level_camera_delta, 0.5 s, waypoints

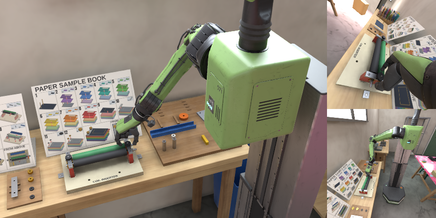R -156 959 1107, 2 100 9, -100 3 -6, 25, tips 15 21 125, 15 77 126, 6 43 74, -10 40 66. Base. Camera 1052, -1 58 81, 100 1 0

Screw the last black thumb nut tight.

R502500499518412514483t501512497i502483498m500500497r500500498 B500500500
